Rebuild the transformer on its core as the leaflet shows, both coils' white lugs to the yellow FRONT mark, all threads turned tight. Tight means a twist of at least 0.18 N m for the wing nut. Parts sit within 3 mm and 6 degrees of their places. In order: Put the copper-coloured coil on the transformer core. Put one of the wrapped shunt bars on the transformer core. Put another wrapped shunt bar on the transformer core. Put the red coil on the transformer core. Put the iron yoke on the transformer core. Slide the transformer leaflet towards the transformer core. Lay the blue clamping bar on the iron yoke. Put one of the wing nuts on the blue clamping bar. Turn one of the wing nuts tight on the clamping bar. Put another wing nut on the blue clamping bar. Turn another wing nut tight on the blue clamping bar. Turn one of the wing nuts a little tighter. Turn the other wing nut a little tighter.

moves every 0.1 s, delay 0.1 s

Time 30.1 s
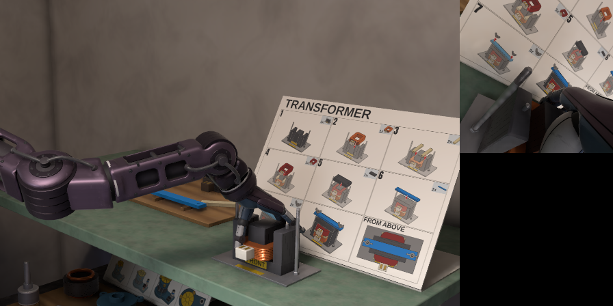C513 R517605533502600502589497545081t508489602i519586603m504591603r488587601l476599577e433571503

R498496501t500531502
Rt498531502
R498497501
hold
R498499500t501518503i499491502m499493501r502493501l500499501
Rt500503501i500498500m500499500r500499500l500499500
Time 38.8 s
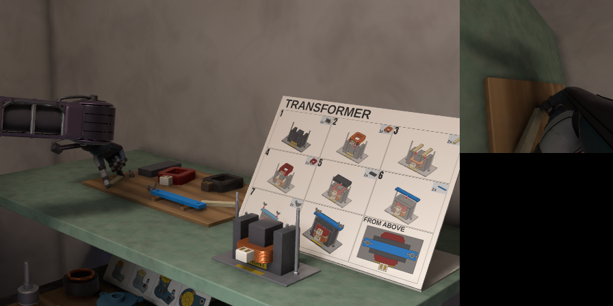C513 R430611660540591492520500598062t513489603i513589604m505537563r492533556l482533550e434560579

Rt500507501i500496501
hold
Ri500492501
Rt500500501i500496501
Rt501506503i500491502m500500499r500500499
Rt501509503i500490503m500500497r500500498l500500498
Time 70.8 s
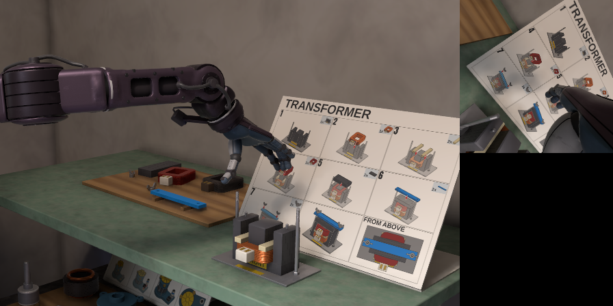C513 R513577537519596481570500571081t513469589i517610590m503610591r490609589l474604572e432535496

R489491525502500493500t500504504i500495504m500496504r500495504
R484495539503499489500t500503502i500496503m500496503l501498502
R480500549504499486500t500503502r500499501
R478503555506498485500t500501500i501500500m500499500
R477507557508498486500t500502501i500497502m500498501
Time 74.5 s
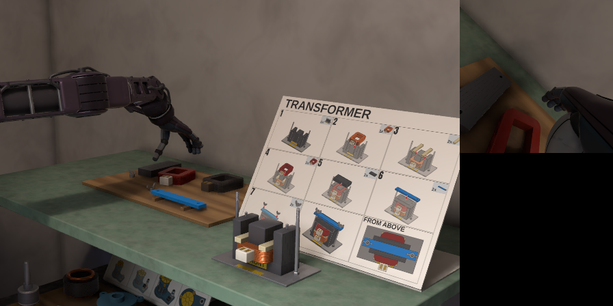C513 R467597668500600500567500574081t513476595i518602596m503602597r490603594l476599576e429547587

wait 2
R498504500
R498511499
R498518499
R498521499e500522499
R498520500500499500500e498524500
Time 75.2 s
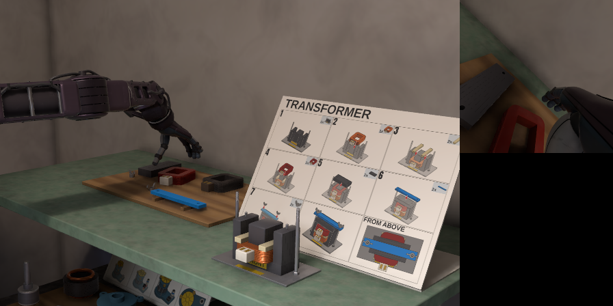C513 R467601668500600500567500574081t513476595i518602596m503602597r490603594l476599576e429549587

R499517500e497517499
R499511500
R498508500
R499504500
R499502500
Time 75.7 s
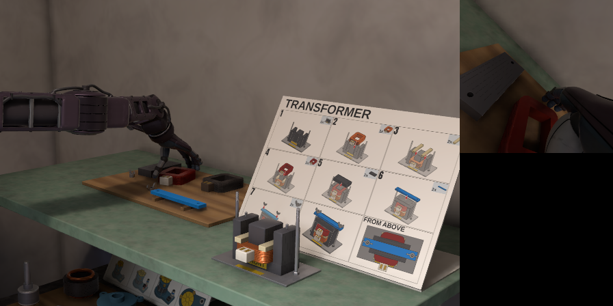C513 R466609668499600500566501575081t513476595i518602596m503602597r490603594l476599576e428556587

hold
hold
Ri500498501m500499501r500499501
Rt504501503i501495504m500493505r500491505
Rt505509506i501487505m500489504r499487505
Rt500516507i500487505m500488503r499487505
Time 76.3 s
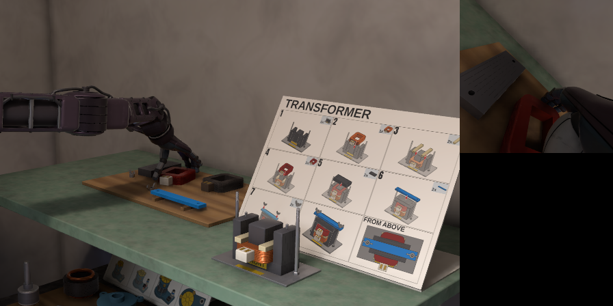C513 R466609668500600500566500575081t515478598i518599598m503599600r489598597l476599576e428557587

Rt495520506i500487504m500498503r500500502
Rt494518504i500489503m500495504r501496503
Rt493515502i500488502m500488502r501487503
Rt493513501i499487502m499486502r501486503
Rt491514501r501486502
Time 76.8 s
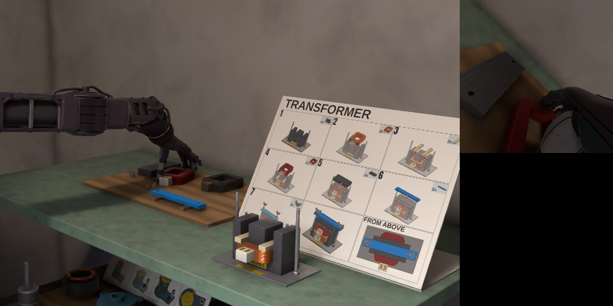C513 R466609668500600500566500575081t510490602i519587602m504592604r488587602l476599576e428557587

Rt492520503i499490502r502486502
Rt495521503m499491502
Rt498522504i500493502
hold
hold
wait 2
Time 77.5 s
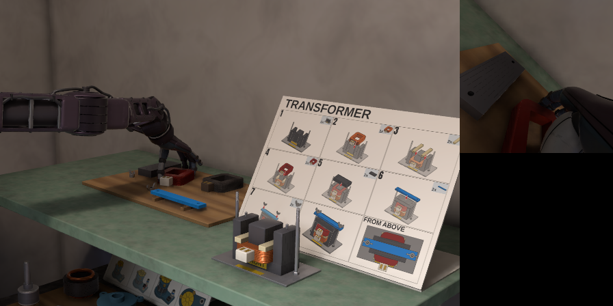C513 R466609668500600500566500575081t506488602i518586603m503591605r488586603l476599576e428557587

R498500500
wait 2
R498498499
R498496499
R498492500
R498486500
R498478500
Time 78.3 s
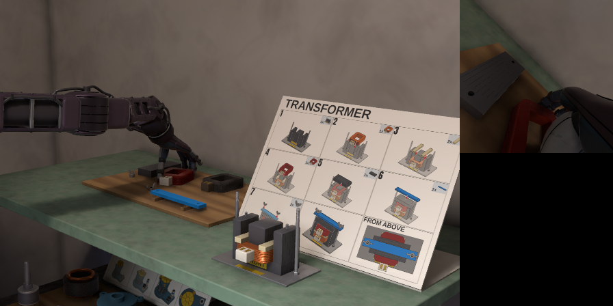C513 R466609668500600500566500575081t507488602i519586603m503591605r488586603l476599576e429556587

R499473497
R500467486
R502466471500501500500
R503475455
R504487444500501500500e527486441
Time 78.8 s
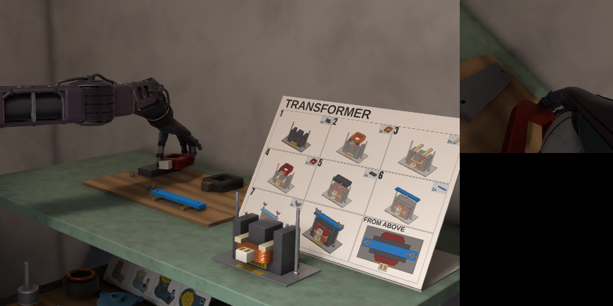C513 R466596663500600500567500575081t507488602i519585603m503590605r488586603l476599576e434549580

R505495439
R506497438499501501500
R507498439499501501500
R508498439499502500500
R509497438500502500500e503498442
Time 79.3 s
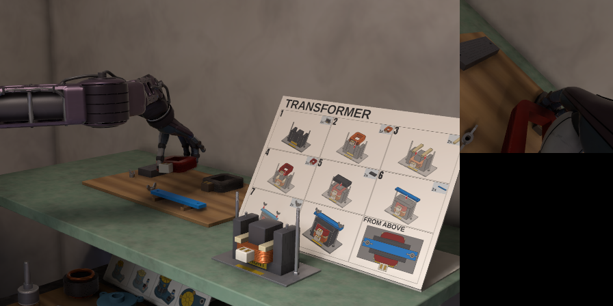C513 R470593635500600500568500574081t507488602i519585603m503590605r488586603l476599576e445546550

R510495439500502501500e498496442
R512491440500503501500e494494445
R514489441499503500500e491495449
R516484442499503500500
R517482444499503500500
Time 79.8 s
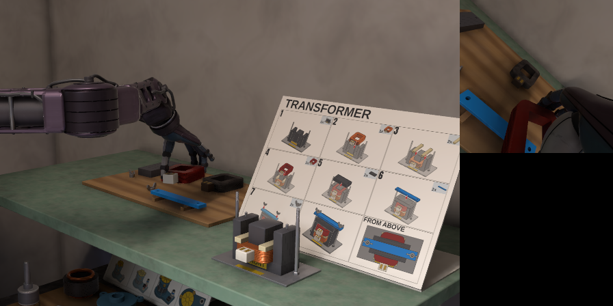C513 R476591606500600501571500570081t507488602i519585603m503590605r488586603l476599576e444544523

R518479444499504500500
R519477446499504500500
R521475447500504500500
R522476448500504500500
R524479449499505500500e486495477
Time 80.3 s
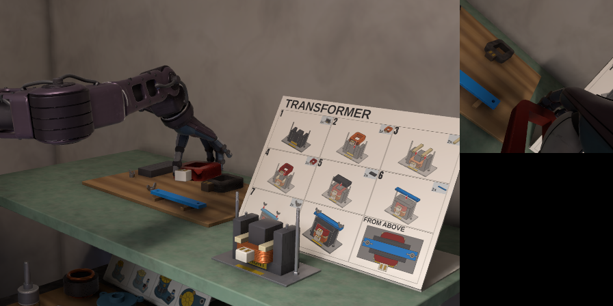C513 R486582579500600500575500566081t507488602i519585603m503590605r488586603l476599576e437543504

R527483449499506500500e489494483
R529487449499506500500
R531491449500506500500
R533494450500507499500
R534497452499507499500
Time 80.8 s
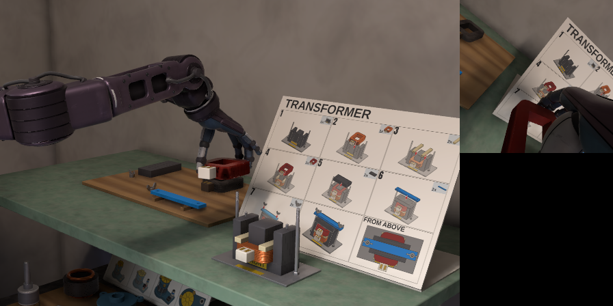C513 R500575553499600500581501559081t507488602i519585603m503590605r488586603l476599576e432542496

R534504456499507499500
R532513461499507499500
R521523474
R509528488
R501525498
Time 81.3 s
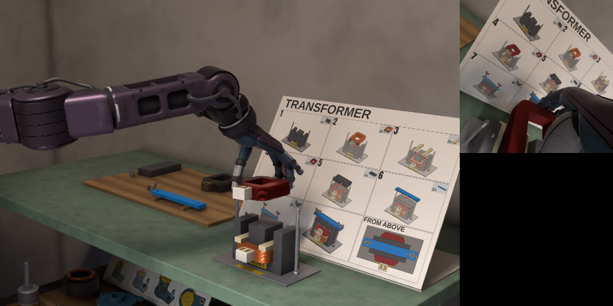C513 R516580533499600500587500550081t507488602i519585603m503590605r488586603l476599576e434544499

R499518501
R498509501
hold
R498498501500501500500
hold
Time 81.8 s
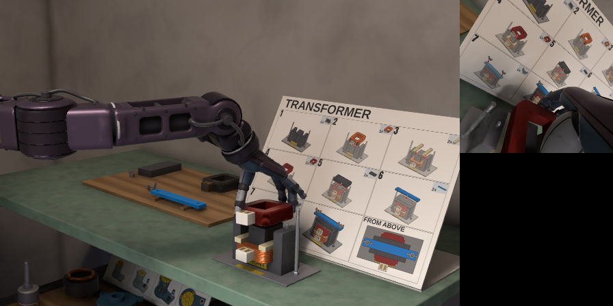C513 R517589532500600500587500550081t507488602i519585603m503590605r488586603l476599576e434547498

hold
hold
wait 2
R498496501
hold
R498496501
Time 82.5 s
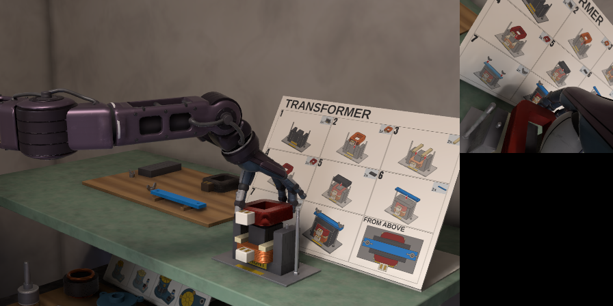C513 R517589533500600500587500549081t507488602i519585603m503590605r488586603l476599576e434547498

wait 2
R498498501501500500500
R499499501503502500500
R500500501504503500500
R501500501504503500500
R500501502503502500500
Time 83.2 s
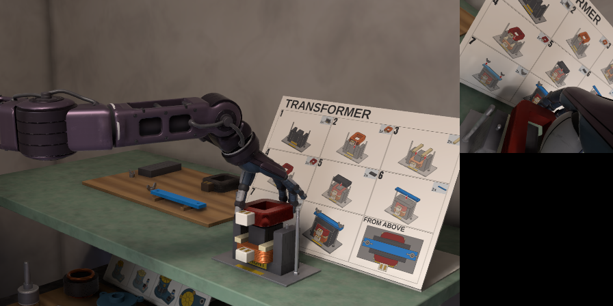C513 R517589533499600503588499548081t507488602i519585603m503590605r488586603l476599576e434548498

R499502502
R498503501
R498503500
R498504500e500499499
R498504500
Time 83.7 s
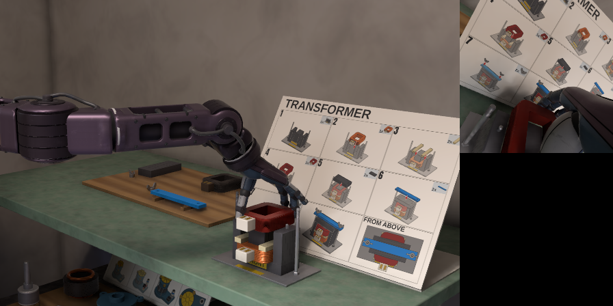C513 R518592533499600506589498546081t507488602i519585603m503590605r488586603l476599576e434549499

R498503500
R498503501
R498504501
R498504501
R498504500
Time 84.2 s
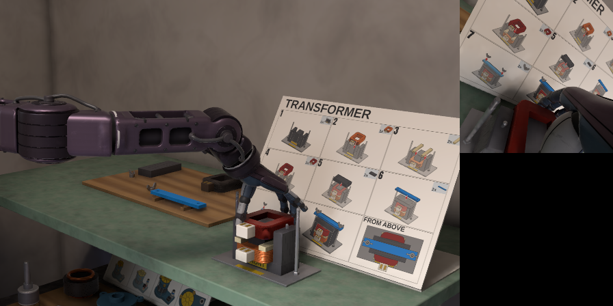C513 R518595533499600506589498546081t507488602i519585603m503590605r488586603l476599576e434549499

R499503500
R498503500
R498501501
hold
hold
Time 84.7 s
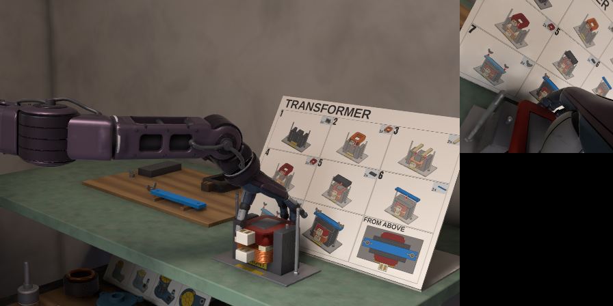C513 R518598533499600506589498546081t507488602i519585603m503590605r488586603l476599576e434550499

R498500500t500512503i500496501m500495501r501493501
Rt500501500i500499500m500499500r500499500
Rt500498499i500502500m500502499r500502500l499502498
R499500500t500496498i500504500m500504498r500504499l499504496
Rt500493496i500509498m500509494r501509496l498505494
Rt504486491i499516492m500512492r502514492
Rt506489493i499511493m500506495
Rt504497499i499505496m500502499r501506496l500501498
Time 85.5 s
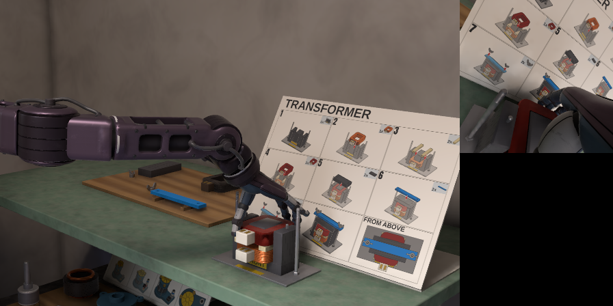C513 R518598533499600506589498546081t508479597i519597600m503600599r489596599l475603572e434550499

Rt501502502l501499501
Rl501497503
Rt501502500l501497504
hold
hold
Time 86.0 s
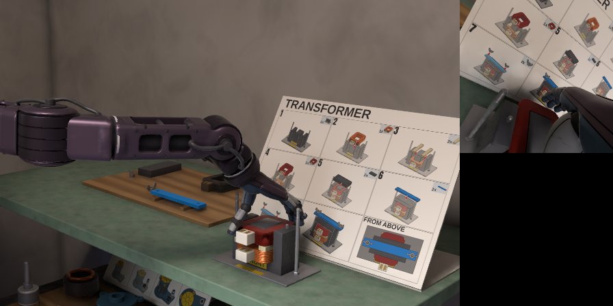C513 R518598533499600506589498546081t512477596i518602596m503602598r490602595l476599577e434550499

hold
hold
hold
R499500501
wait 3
R499488501
R499476501
R499460501499500501500
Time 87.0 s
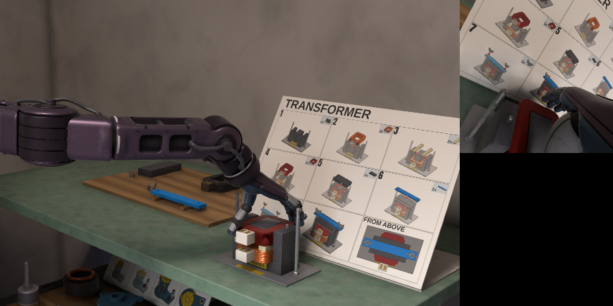C513 R518597533499600506589498546081t513477596i518602596m503602598r490602595l476599577e435550499

R498452503499499501500
R496452510499494501500
R494460518499487501500
R492475525500482501500
R491490528500480500500e508494514
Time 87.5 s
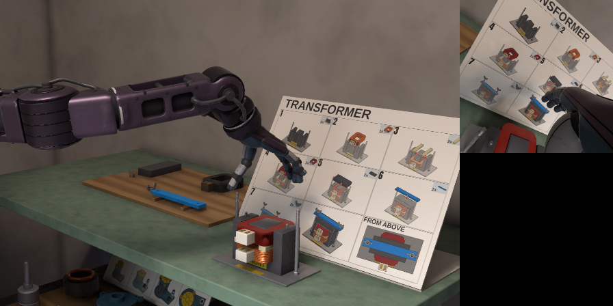C513 R517577536498600504585500553081t513477596i518602596m503602598r490602595l476599577e436543502

R490498528500480500500
R489499529500479500500
R489500528500479500500
R490500529500479500500
R490500529500479500500
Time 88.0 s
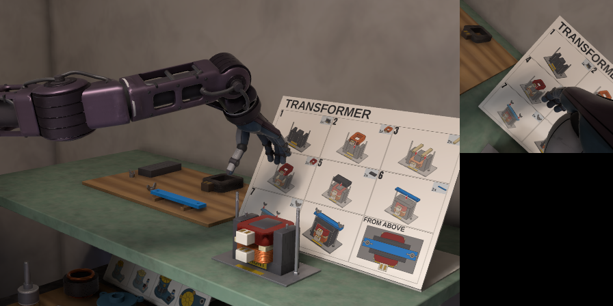C513 R512575550496600503562500579081t513477596i518602596m503602598r490602595l476599577e439542509

R490499529500479500500
R490500528500479500500
R490499528500480501500e507496529
R491499523500483500500e507493525
R493498518500487500500e504493521
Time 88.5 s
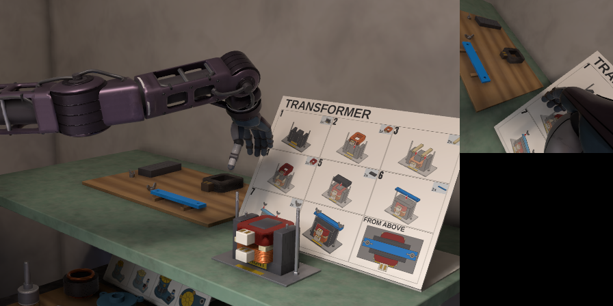C513 R508575563495600502530500595081t513477596i518602596m503602598r490602595l476599577e443542520

R495499510500493500500e502497512
hold
hold
hold
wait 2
B500500506
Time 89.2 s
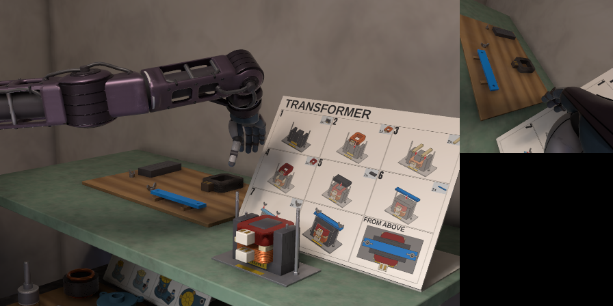C513 R506575568495600501519500598081t513477596i518602596m503602598r490602595l476599577e444540526

B500500516
B500500529
B500500540
B501500550
B501500559
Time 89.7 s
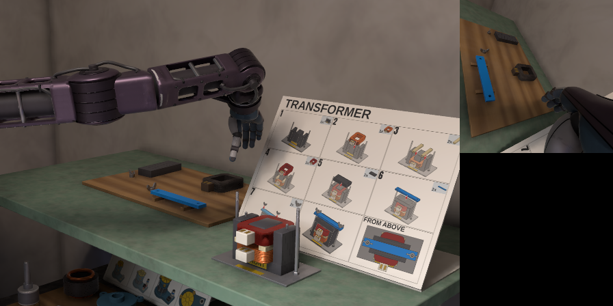C513 R506575581494600501511500599081t513477596i518602596m503602598r490602595l476599577e447540535

B501499566
B500499573
B500500577
B500500580
B501500580
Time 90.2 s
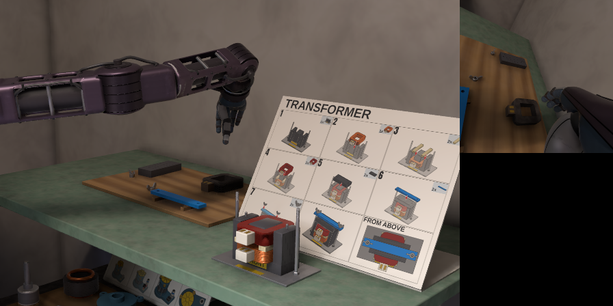C513 R497575624494600499486500599081t513477596i518602596m503602598r490602595l476599577e451540564

B501500577
B501500575
B500499570
R498499499 B500499564
B500500556
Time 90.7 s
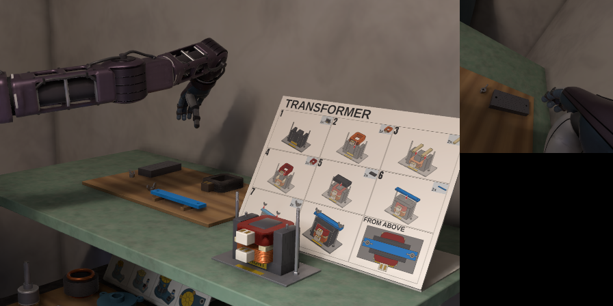C513 R473575668495600498459500591081t513477596i518602596m503602598r490602595l476599577e447540597

B501500546
B501500537
B500500524
B500500512
hold
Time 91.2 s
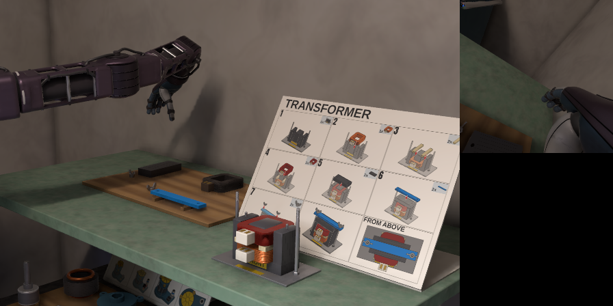C513 R455575689495600497445500584081t513477596i518602596m503602598r490602595l476599577e440540615

hold
hold
hold
Ri500499501
Rt500502501i500497502m500499500r500498501
Rt501505504i501494505m501496503r499482504l501491507
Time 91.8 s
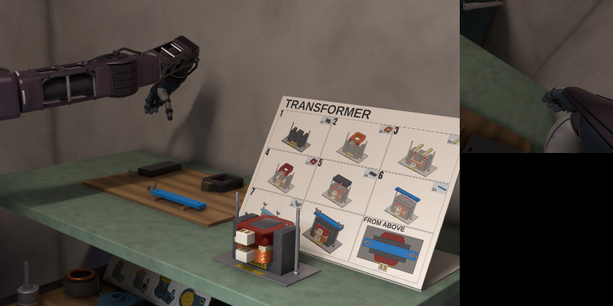C513 R455575690495600497445500583081t513478597i518601597m503602598r490602595l476599577e440540616

Rt502508505i502492505m501491505r500445493l503463512
Rt500510505i502490505m502489506r502437469l505440494
Rt500508503r502458460l505448470
Rt499505502i500496502r502486472l502473463
Rl502494477
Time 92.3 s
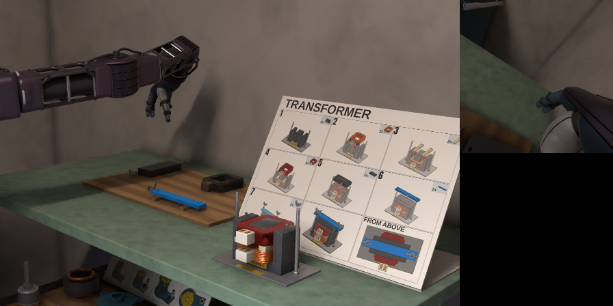C513 R455575690495600497445500583081t514489603i520590604m505591605r491535564l481534565e440540616

Rt499500500r501500497
Rr500500496
Rr500500498
Rr500500498
R499499499501500499500t500510501i500493501m500489500
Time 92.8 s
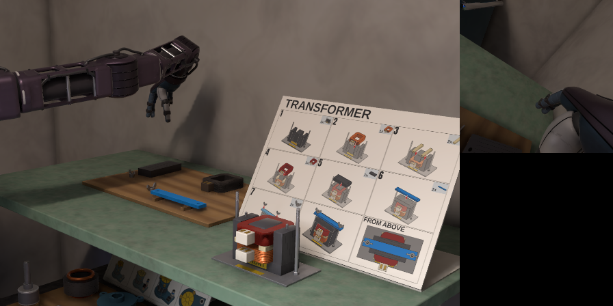C513 R455575690495600497445500583081t513489603i520589604m505590605r492534557l482532551e440540616

R499501499503499497500m500488500
R498502498507499494500t500508501i500494500m500494500
R497504497510498492500t500504500i500495500m500496500
R497504496513498490500t500504500i500499500r500500499
R497505497514497488500t500509501i500498501m500495501r500500498l500501499
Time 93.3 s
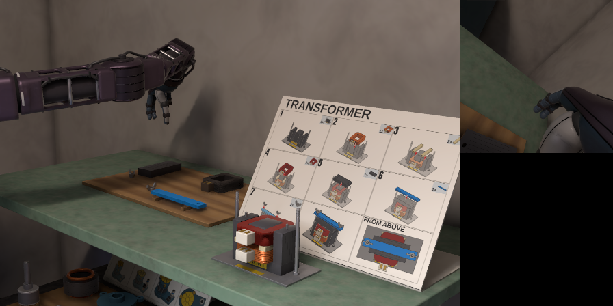C513 R455576689504600507443497582066t513500604i520579605m505579605r492534556l482532551e444541609

R497506497515497487500t500500501i500498500m500499500r500500499
R497507497515497487500t500498500m500501500
R497508497515497487500r500500501
R497508497515497487500
R497510497514497487500
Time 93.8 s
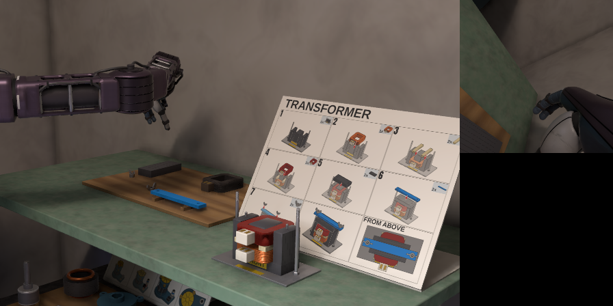C513 R455579689524592532438490577063t513502605i519577605m505578605r492534555l482533550e451546595

R497514497513496486500
R497518497509494487500
R498521497503492490500
R499520499495492495500
R500518500488493502500e497499516
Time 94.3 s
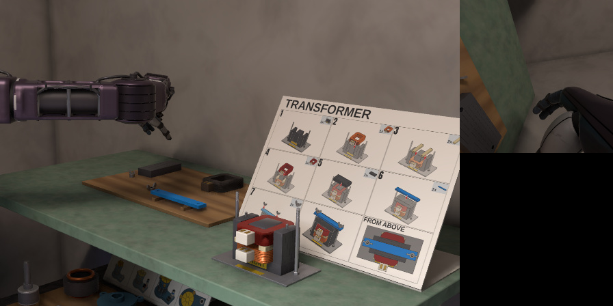C513 R455587688537580547429492570064t513501605i520577605m505578605r492534556l482533550e453550587

R500513501485494506500
R499509501487495507500
R499509500490497505500
R499512499494498503500
R499512499497499501500
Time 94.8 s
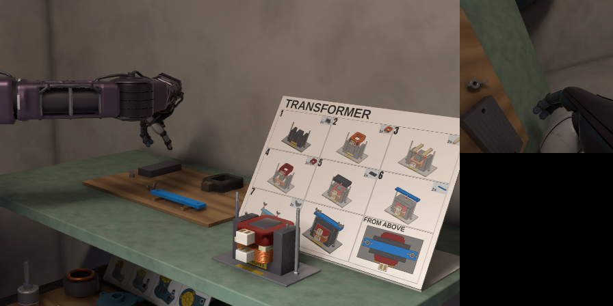C513 R455594688527591533423499564064t513501605i520577605m505578605r492534556l482533550e451550595

hold
hold
hold
R499506500
R500514500
R500521500
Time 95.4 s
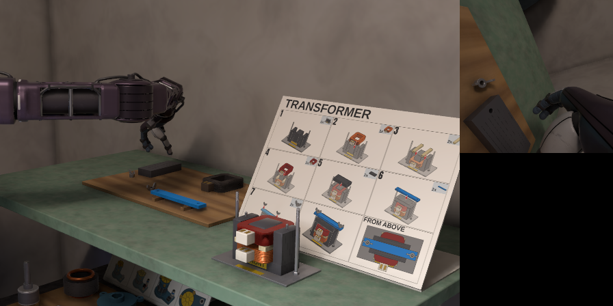C513 R455597688526591532423500564064t513501605i520577605m505578605r492534556l482533550e450551597

R499523500
R498519500500500500500
R498514500
R499510499
R499507499500500500500
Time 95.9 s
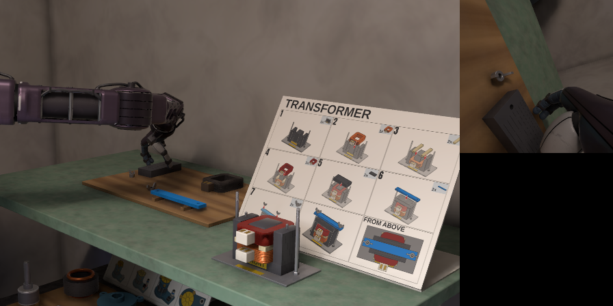C513 R455607688526591531423500564064t513501605i520577605m505578605r492534556l482533550e449556598

hold
hold
hold
Rt500505500i500495500m500495500
hold
Rt500505500i500495500m500495500
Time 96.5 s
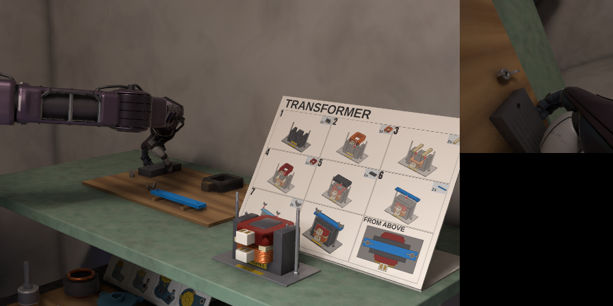C513 R455609688526591531423500564062t513502605i519576605m505577605r492534556l482533550e449557598

Rt500505500i500495500m500495500
Rt500504500i500495500m500495500
Rt500504500i500495500m500495500
Rt500504500i501500500m500499500
Rt500506500i500498500m500498500
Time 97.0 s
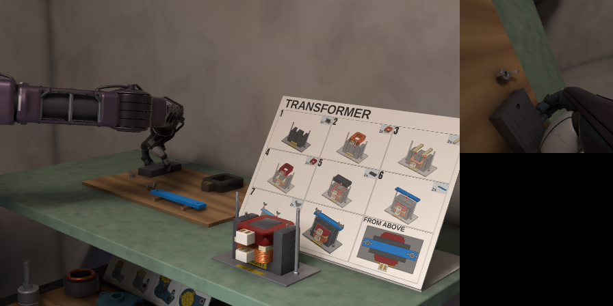C513 R455609688526591531423500564048t513510605i520570605m505570605r492534556l482533550e449557598

Rt501518497i499491499m500491498r500500498l500500499
Rt502530493i499484498m500485496l500500498
Rt503532491i499483497m499483495r500500497
Rt503533491i499481497m499482496l501500498
Rr500500498l501500498
Rm500482495r500500498
Rt503533490r500500498l500500498
hold
R499498499m499483495r500500498l500500498
R499496499
R499493499
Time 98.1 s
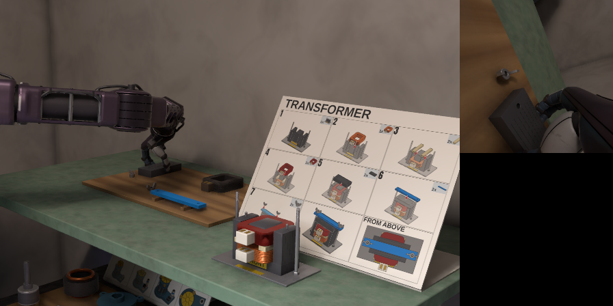C513 R455609688526591531423500564044t513511605i520568605m506568605r492534550l482533545e449557598

R499489499r500501498l500501499
R498482500
R498476500
R498467498
R499459495t500533490r499501499l500501499e503483494
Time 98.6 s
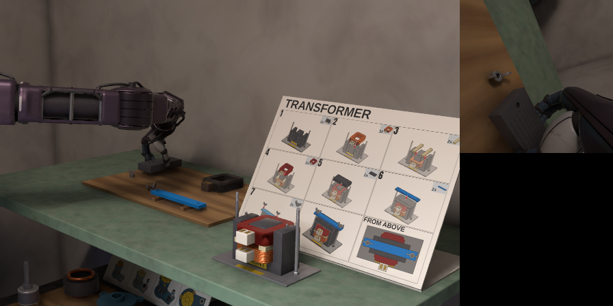C513 R455604688526591531423500564044t515511605i520568605m506568605r492535548l482534543e450555598

R501454489e505480489
R504456479
R506460471
R509460466
R507464469
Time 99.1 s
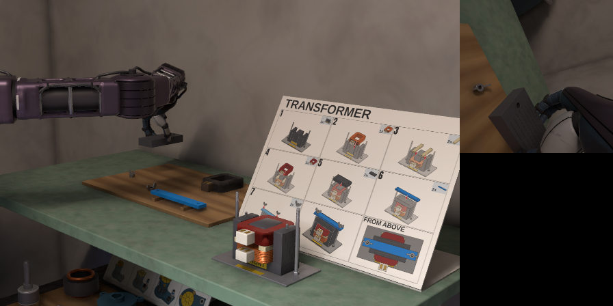C513 R457586682526591531423500564044t514511605i520568605m506568605r491536547l482535542e452547590

R505470475
R502480484
R500489492
hold
R498497499
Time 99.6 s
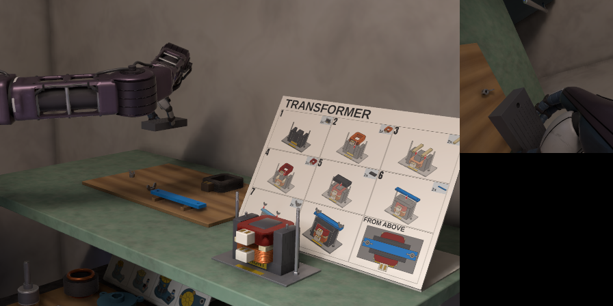C513 R460575672526591531423500564044t514511605i520568605m506568605r491536547l482535542e454545582

hold
hold
B500499494
B499496484
B499493472
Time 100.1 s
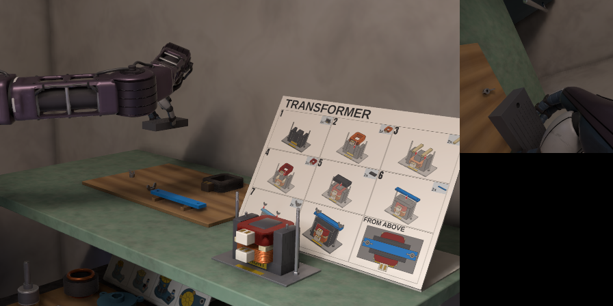C513 R461575670526591531424500565044t514511605i520568605m506568605r491536547l482535542e454545581

B498490461
B497488451
B497486442
B497484434
B496482429
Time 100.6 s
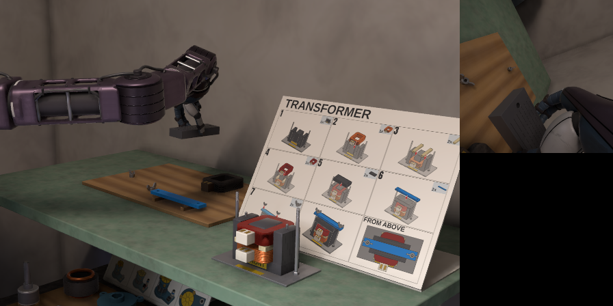C513 R483575643531591526436500577044t514511605i520568605m506568605r491536547l482535542e460545559

B495481424
B495481421
B496481419
B496481422
B496482425
